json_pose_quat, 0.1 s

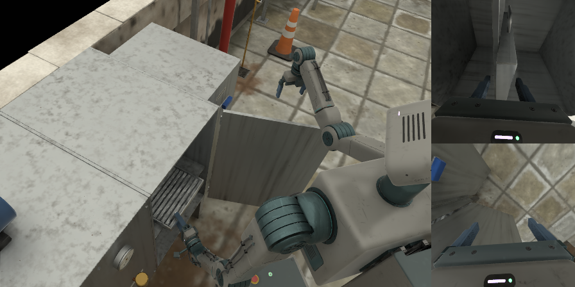R 764 -200 973, 0 0 -100, 0 -100 0, 110. L 471 386 564, 95 30 0, 0 0 100, 56. Camera -158 549 1961, 57 -26 -78, -29 -95 11
{"right": {"position": [0.764, -0.200, 0.973], "rotation": [0.001, 1.000, 0.000, -0.001], "gripper": 0.110}, "left": {"position": [0.471, 0.386, 0.564], "rotation": [0.420, 0.419, 0.568, 0.571], "gripper": 0.056}}

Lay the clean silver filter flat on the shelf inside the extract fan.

{"right": {"position": [0.763, -0.200, 0.973], "rotation": [0.001, 1.000, 0.000, 0.000]}, "left": {"position": [0.444, 0.377, 0.569], "rotation": [0.420, 0.419, 0.567, 0.571]}}
